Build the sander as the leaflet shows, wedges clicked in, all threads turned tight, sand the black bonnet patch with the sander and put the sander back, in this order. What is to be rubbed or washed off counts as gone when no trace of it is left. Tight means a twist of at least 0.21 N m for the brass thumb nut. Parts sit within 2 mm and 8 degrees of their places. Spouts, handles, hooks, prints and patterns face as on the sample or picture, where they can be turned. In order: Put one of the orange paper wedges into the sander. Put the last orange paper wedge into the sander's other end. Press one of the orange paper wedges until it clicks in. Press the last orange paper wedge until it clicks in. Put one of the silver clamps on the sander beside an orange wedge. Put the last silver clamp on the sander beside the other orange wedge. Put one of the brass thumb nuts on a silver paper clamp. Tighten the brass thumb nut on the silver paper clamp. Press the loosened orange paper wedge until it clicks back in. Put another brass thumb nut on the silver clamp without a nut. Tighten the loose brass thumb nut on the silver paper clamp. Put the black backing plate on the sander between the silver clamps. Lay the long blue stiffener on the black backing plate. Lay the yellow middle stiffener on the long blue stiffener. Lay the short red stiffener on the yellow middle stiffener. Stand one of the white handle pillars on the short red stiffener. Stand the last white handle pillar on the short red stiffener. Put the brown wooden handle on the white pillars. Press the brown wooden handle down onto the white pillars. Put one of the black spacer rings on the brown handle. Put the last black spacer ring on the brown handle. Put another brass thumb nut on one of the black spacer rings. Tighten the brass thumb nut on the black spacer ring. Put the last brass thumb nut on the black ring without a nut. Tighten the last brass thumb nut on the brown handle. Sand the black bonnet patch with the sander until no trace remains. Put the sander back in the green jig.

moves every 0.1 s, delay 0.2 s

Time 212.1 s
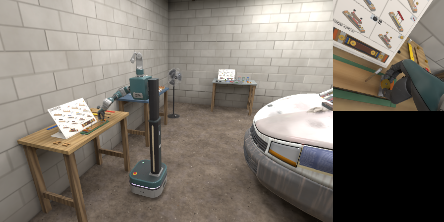C519 R327680699500600499421501561019t513529624i524564625m505562624r490541558l479540553e372624763

R500500498501529500500t506521493r500501499l500501499
hold
hold
Rt505518494i498491497m500493497r499501500
R500500499500499500500t502508498i499496499m500497499r500501500
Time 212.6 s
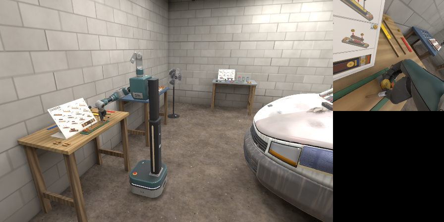C519 R327680699500600500475500597018t513530624i524564625m505563625r490542556l478541551e370624747

Rt499500500i500501500m500501500r500499500
R500500499500495500500t500499500i500501500m500501500r500499500
R500500500500477500500t500498500i500501500m500502500e496490519
R501500501499456500500t500498500i500502500m500502500e498490536
R501500501499443500500t500497500i500503500m500503500e506500548
R502500501499441500500t500497500
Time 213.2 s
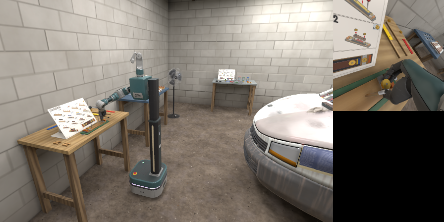C519 R326680699500600500464500593023t513528624i524566625m505565625r490541556l478541551e369623750

R502500501499441501500
R501499501499441501500t501500500m501501500r500500503l500499503
R501499500499440500500t502500500m501501500r500499503e508474548
R500499500499441500500r500499507l501498506
R500499499499442500500i499500500m500501500l500500504e504465532
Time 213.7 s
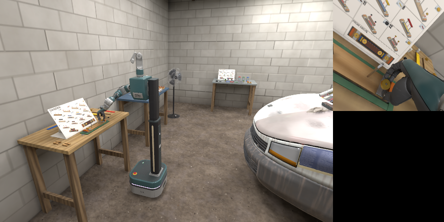C519 R326680699500600500402500521029t513524624i524569626m505568625r490541557l478541552e372618774

R500500499499445500500r500500504l500500503
R499498499499463501500r500500502l500500502
R499499499498484501500r500500502
Re499496500
Rl501500501
